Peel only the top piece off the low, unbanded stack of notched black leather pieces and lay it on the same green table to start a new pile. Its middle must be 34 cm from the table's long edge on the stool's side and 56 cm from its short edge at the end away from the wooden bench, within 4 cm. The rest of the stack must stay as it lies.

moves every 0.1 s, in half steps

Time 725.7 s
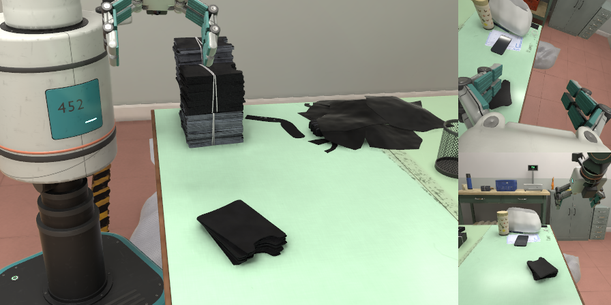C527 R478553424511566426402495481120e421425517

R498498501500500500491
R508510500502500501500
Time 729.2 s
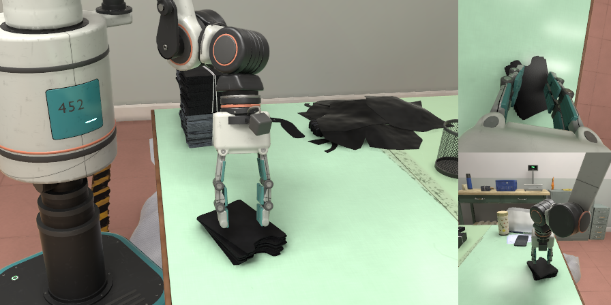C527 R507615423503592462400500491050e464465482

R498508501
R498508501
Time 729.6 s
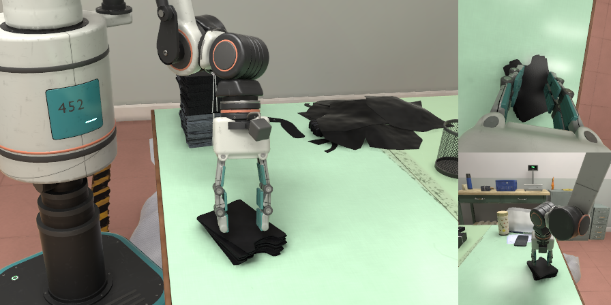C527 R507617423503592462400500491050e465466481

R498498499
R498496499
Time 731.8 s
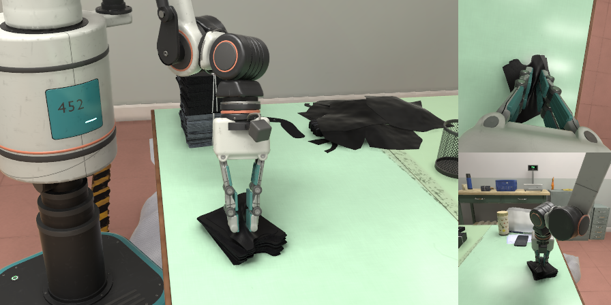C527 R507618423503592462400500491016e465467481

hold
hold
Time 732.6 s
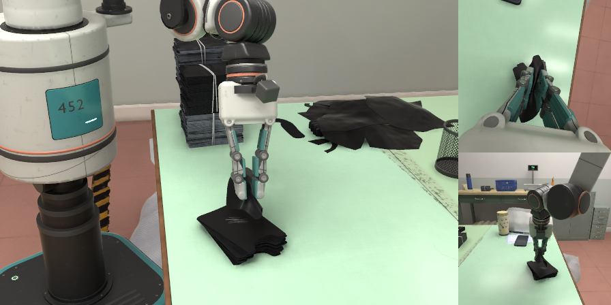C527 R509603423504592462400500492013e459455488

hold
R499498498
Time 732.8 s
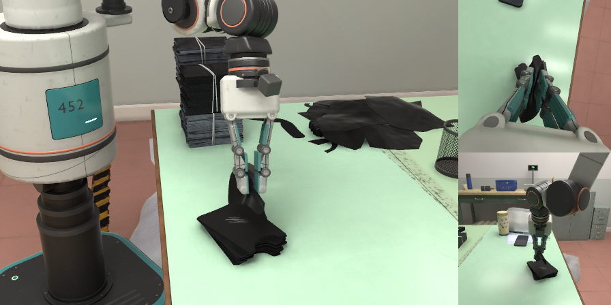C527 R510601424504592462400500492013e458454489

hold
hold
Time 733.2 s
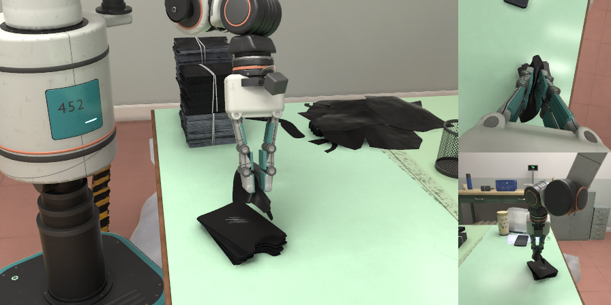C527 R514600424506592462401500487013e459454489

R576490518498474499500
R591492522498468499500
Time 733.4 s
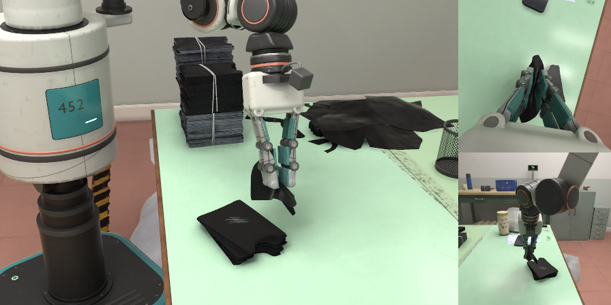C527 R523599426510592462403500476013e461455491

R597496524498466499500
R597502526499466498500
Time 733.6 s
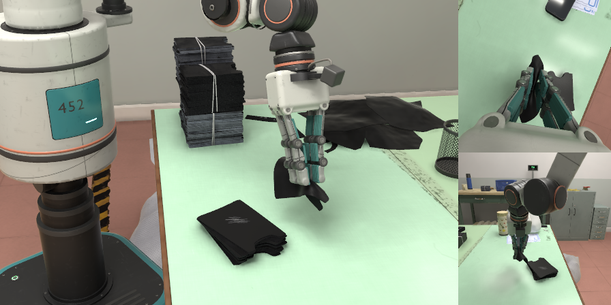C527 R534600429514592463407500464013e464456493

R595510523497466497500
R591522522497466497500
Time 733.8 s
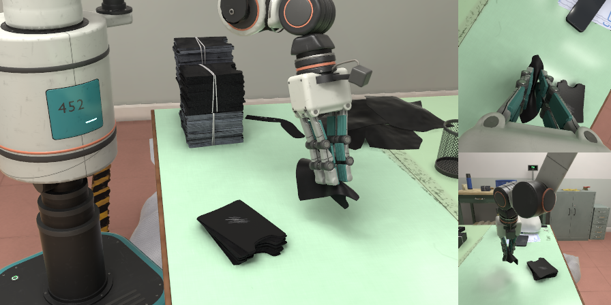C527 R545602432519591464412500452013e468460494

R583542522499466498500
R572556519499466498500
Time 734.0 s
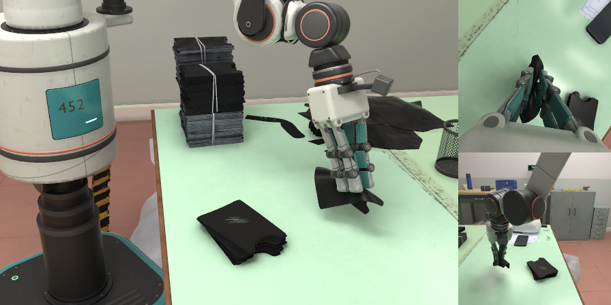C527 R552606434523591466417500444013e473465494

R547558511499472498500
R524554505499478498500
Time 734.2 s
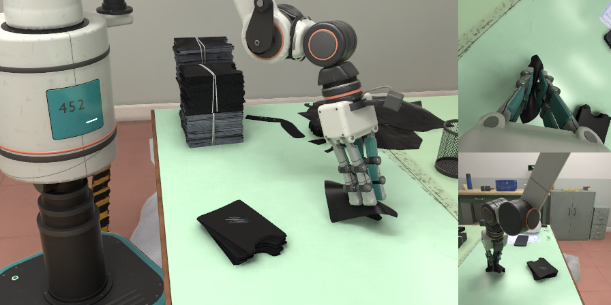C527 R559614435528591468426500433013e477472493

R508542502501484498500
R502528501500488500500
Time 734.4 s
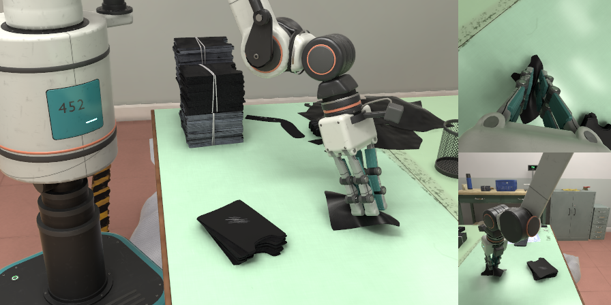C527 R560619435530590470429500429013e479476491

R498512501
hold
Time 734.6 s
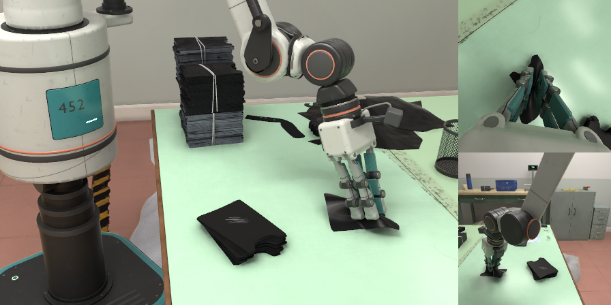C527 R560620435530590470431499428013e479477491

hold
hold
R498500499501500498526
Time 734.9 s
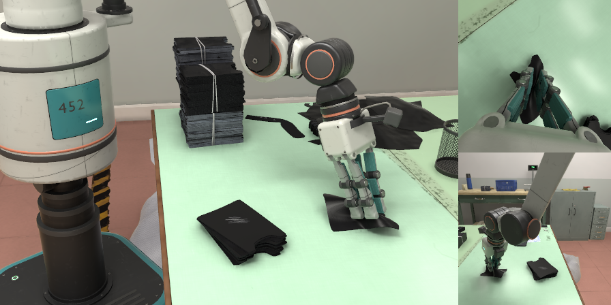C527 R560620436530591470431499428013e479477491

R498500499501500498540
R498496499500500500540
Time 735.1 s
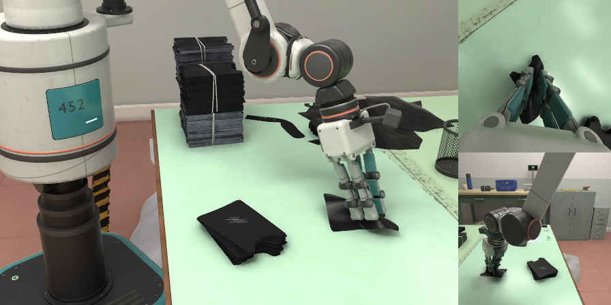C527 R560620435531590470431500428015e479478490

R498492499500500500540
R498484499500500500540
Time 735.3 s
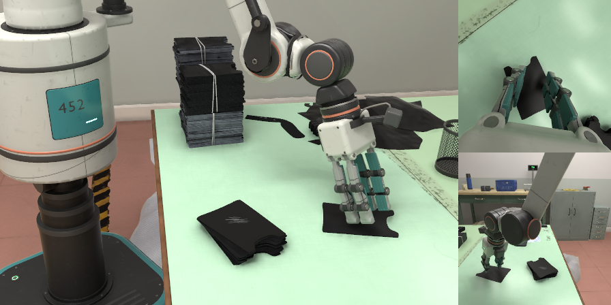C527 R560620435531590470431500428054e479477490

R496474501500500500540
R490454507500500500540
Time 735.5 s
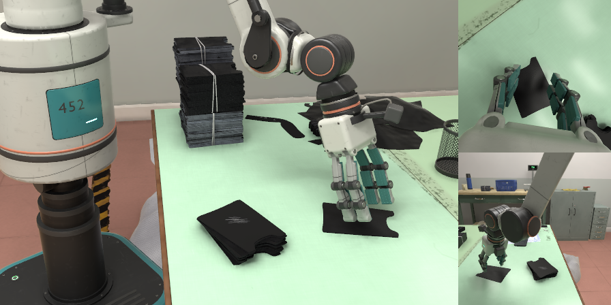C527 R560617435531591470431500428075e478475491

R483434516500500500540
R474418524500500500523
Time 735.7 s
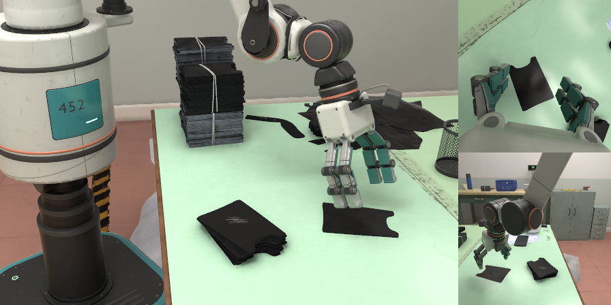C527 R558610437530591471431500428107e475469493

R471412527
R474424524
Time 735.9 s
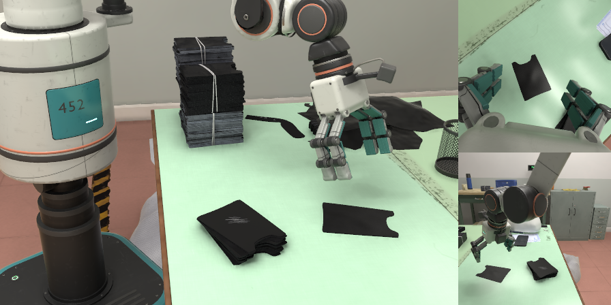C527 R555601440530591471431500428119e470460497

R480444517
R489470509
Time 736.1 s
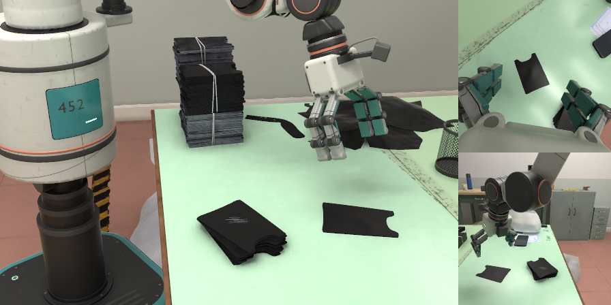C527 R553594442530591471431500428119e467455499

hold
hold
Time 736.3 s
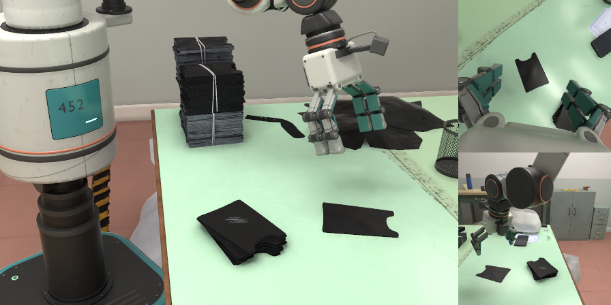C527 R553593443530591471431500428119e466454499

R498498499
hold
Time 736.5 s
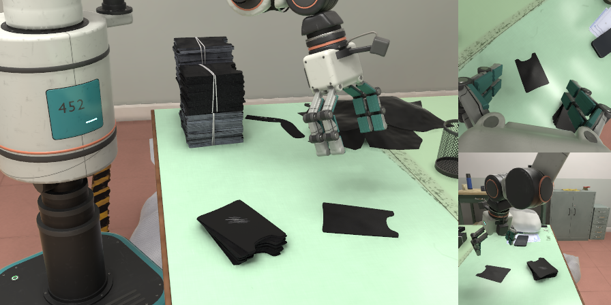C527 R553594442530591471431500428119e466455499

hold
hold
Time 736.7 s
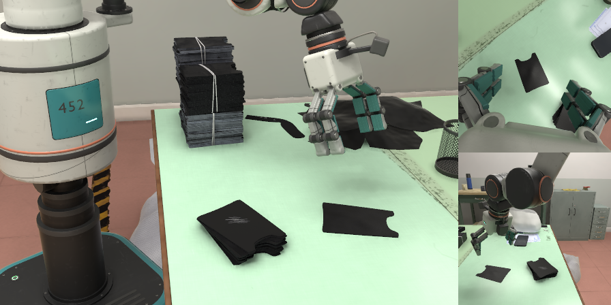C527 R553593442530591470431500428119e466454499

hold
hold
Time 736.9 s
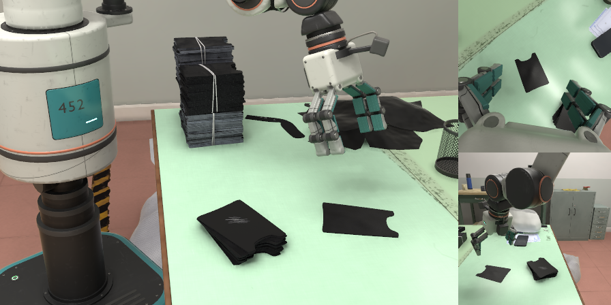C527 R553593442530591470431500428119e466454499

hold
hold
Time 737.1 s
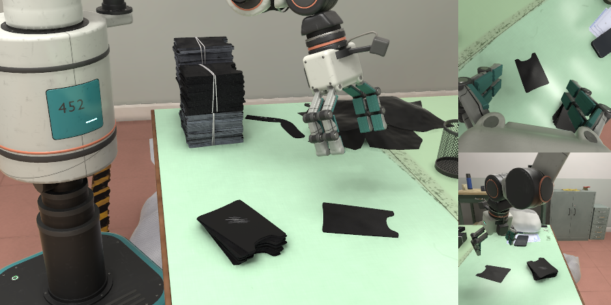C527 R553593442530591470431500428119e466454499

done
